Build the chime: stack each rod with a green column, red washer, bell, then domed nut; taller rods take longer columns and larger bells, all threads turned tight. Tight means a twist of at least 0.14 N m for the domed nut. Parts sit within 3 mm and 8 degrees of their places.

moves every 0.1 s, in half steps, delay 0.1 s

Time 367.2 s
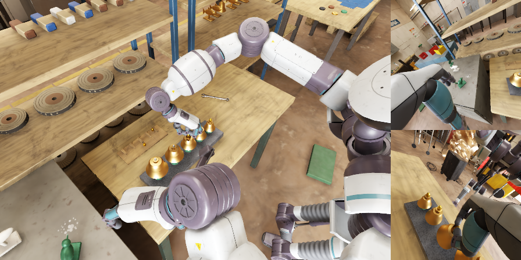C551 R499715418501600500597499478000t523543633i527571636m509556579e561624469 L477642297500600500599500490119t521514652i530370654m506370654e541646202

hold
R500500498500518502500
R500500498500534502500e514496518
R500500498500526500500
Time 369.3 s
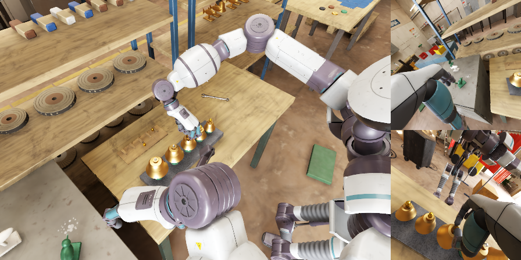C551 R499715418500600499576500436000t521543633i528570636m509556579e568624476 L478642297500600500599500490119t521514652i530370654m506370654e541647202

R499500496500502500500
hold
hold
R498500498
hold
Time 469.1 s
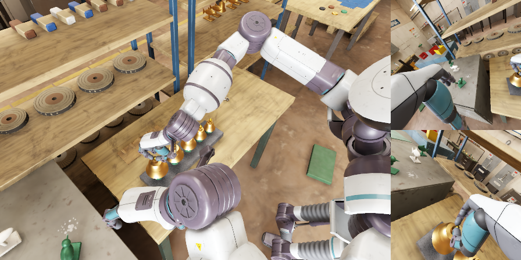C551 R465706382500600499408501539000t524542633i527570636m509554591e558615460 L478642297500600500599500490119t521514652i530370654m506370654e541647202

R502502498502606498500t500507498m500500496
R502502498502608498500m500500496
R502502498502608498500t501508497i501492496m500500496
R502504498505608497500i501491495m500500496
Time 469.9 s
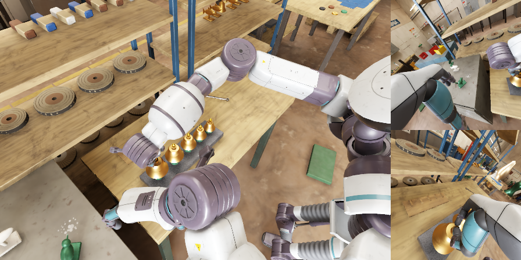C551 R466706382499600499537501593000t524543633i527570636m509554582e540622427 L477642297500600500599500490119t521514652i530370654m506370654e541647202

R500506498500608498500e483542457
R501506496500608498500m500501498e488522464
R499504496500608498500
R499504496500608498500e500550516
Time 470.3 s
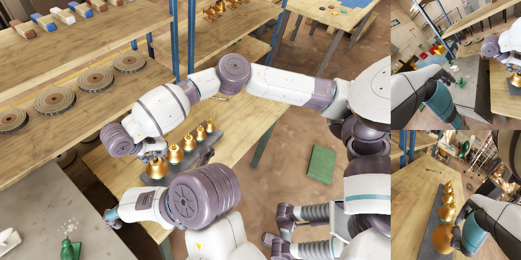C551 R466706381499600500592501539000t524543633i527570636m509555579e537632420 L478642297500600500599500490119t521514652i530370654m506370654e540647202

R498506498498608500500
R498506498498608500500e515520563
R497506497498608500500
R496504499498608500500
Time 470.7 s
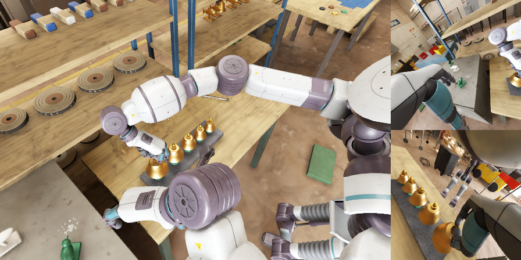C551 R466706381499600501593501463000t524543633i527570636m509555578e538639427 L478642297500600500599500490119t521514652i530370654m506370654e541647202

R496504499496610499500
R496504501496610501500e555490621
R496504501496610501500
R496504501496608501500
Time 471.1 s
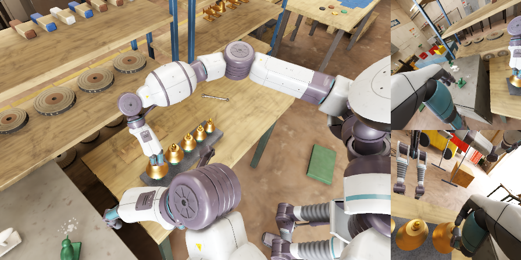C551 R465706381500600502539502408000t524542633i527570636m509555578e546637449 L478642297500600500599500490119t521514652i530370654m506370654e541647202

R496504501496604501500e565444586
R496504501496598501500
R498502502495588503500
R498502502497572503500
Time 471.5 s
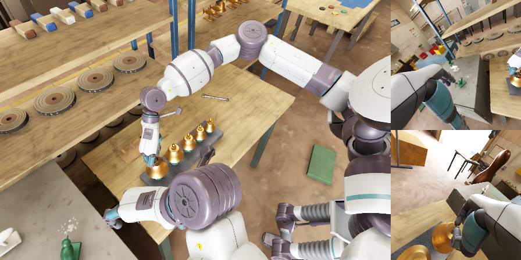C551 R464706381500600501467501406000t524542633i527570636m509555578e558625465 L478642297500600500599500490119t521514652i530370654m506370654e541647202

R498502502498550502500
R498502502498524502500
hold
hold
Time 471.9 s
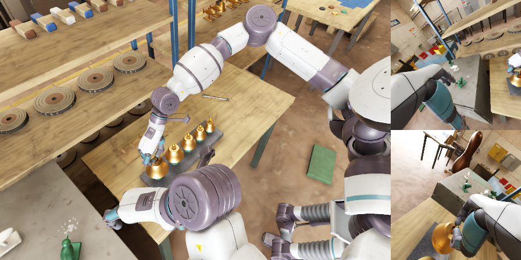C551 R464706382499600499440499420000t524542633i527570636m509555578e563611465 L478642297500600500599500490119t521514652i530370654m506370654e541647202

R498504500500498500500t501507497i502492495
R500504500t500503499i500497498
R500504502500494500500t500499500i500501500
R500504502500488500500
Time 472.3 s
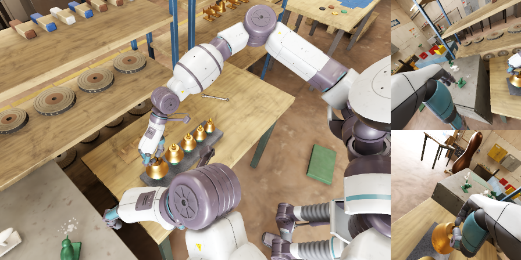C551 R464706382499600499441499419000t524542633i527570636m509555578e563611466 L478642297500600500599500490119t521514652i530370654m506370654e541647202

R500504502500472500500t500498500i500501500
R500502500500454500500t500498500i500502500
R500502500500432500500t500497500i500503500
R500502500500414500500t500494500i499508499m500499504
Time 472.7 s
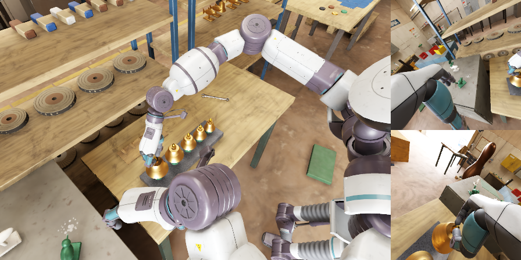C551 R465706382499600500463499407003t524540633i527572636m509555578e561620468 L478642297500600500599500490119t521514652i530370654m506370654e541647202

R500502498500402498500i498511499m500499508
R498500498500394498500i499508499m500499510
R499500496500390498500t500500501i500502500m500500508
R501500496502388498500m500500506
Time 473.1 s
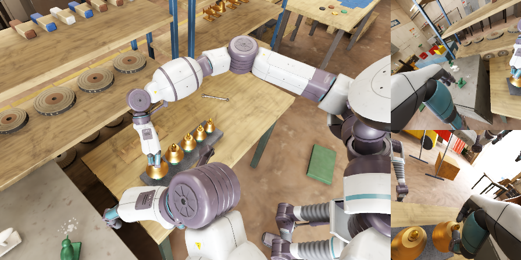C551 R465707382498600498534499406013t524535633i526582635m509554587e551636458 L477642297500600500599500490119t521514652i530370654m506370654e541647202

R501500494504388499500i500498500m500500504
R501498496504390499500t500501500
R503500497504390499500
R502500498506388499500
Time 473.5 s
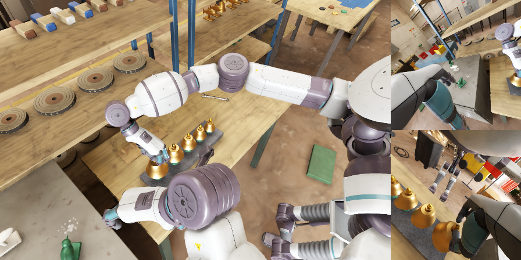C551 R465707381499600497591500459011t524536634i526580635m509554592e540641434 L477642297500600500599500490119t521514652i530370654m506370654e541647202

R500498498506388499500e483470422
R500496498506390501500e490450446
R502496500504390501500
R502498500504388501500e508468510
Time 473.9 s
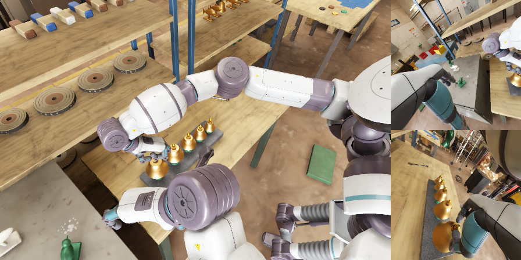C551 R466707381500600498593501537011t524536633i526580635m509554592e536635420 L477642297500600500599500490119t521514652i530370654m506370654e540647202

R500498502503388503500
R500498500502390502500e517444535
R500496502502390502500e522424538
R502498502502388502500
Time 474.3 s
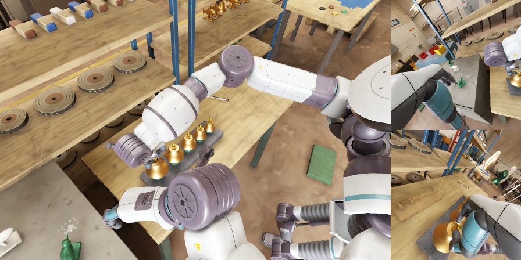C551 R466707381501600498537501593011t524536633i526580635m509554592e538627424 L477642297500600500599500490119t521514652i530370654m506370654e541647202

R502498500502388502500
R502500502500390502500e540468587
R498496502498390502500
R500498502498388502500
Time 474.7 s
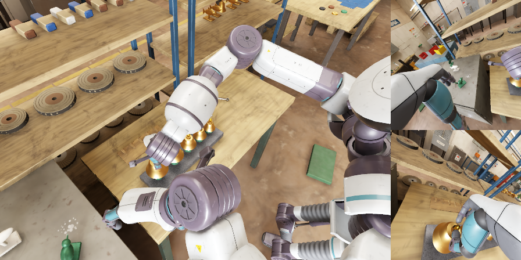C551 R466707382501600500459500591011t524536633i526580635m509554592e545616437 L478642297500600500599500490119t521514652i530370654m506370654e541647202

R498496500497388503500
R502498500497390503500
R502498500498402502500e554506588
R500498502496422501500
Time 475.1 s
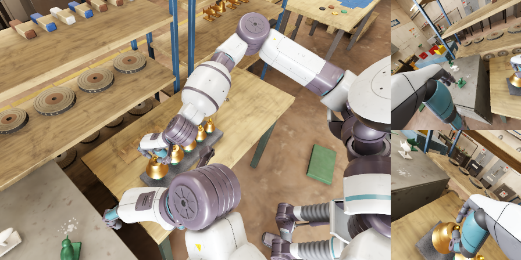C551 R465707382501600501406500534011t524536633i526580635m509554592e555614457 L478642297500600500599500490119t521514652i530370654m506370654e541647202

R498500500496452501500
R498500500496480501500
hold
hold
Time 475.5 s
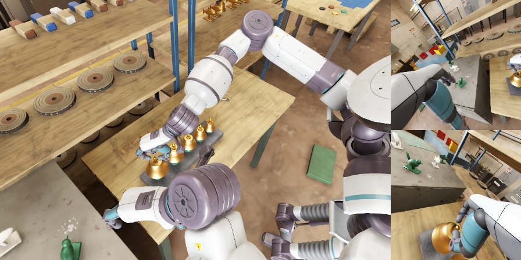C551 R465707382500600500400500506011t524536633i526580635m509554592e561616465 L477642297500600500599500490119t521514652i530370654m506370654e540647202

hold
Rt500503500i500496500
R500500502500502500500t500504500i501495500
Ri501495500
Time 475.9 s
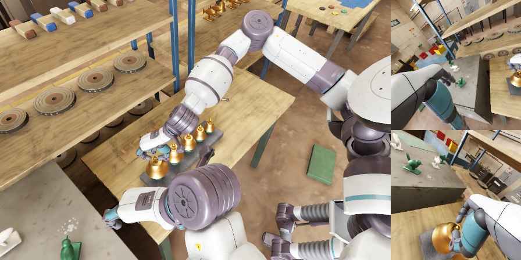C551 R465707382500600500400500506009t524537634i526578635m509554592e561616466 L477642297500600500599500490119t521514652i530370654m506370654e540647202

R500500500500502500500i501495500
R498500498500502500500t500502500i500495500
R498500498500504500500t500503500i500495500
R500502500500510500500t500504500i500495500
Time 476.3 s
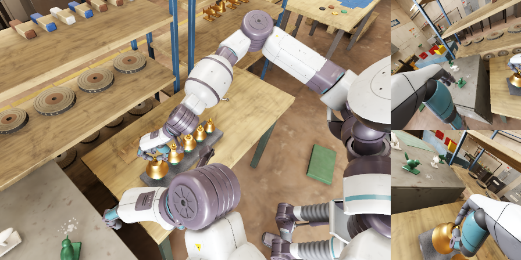C551 R465707382500600500400500508002t524540634i527572635m509554592e561616465 L477642297500600500599500490119t521514652i530370654m506370654e540647202

R500502500500518500500t500500499i501495500
R500500500500534500500t500501499i500499499e484486472
R500502500500552500500t501504497i501496497m500500498
R502502500502574500500t501505498m500500496
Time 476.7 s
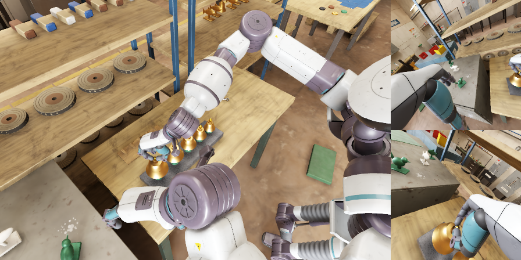C551 R465706382500600499404500526001t524541633i527570636m509554592e559615463 L477642297500600500599500490119t521514652i530370654m506370654e541647202

R502504500502592498500t501506498i501495497
R502504498502602498500t500506498i501494497m500500496
R502504498502606498500t500507498i501493497m500500496e448514404
R502504498502606498500i501492497m500500496
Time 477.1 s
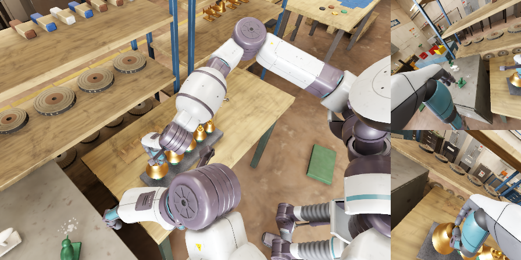C551 R465706382500600498441501580000t525542633i527570635m509554587e551615449 L478642297500600500599500490119t521514652i530370654m506370654e541647202

R502504498505604497500
R502504498503604497500t501508497i502491496m500500496e461538419
R503506497503604497500e467528419
R501504496502604498500t500509496i502490494m500500497e469554436
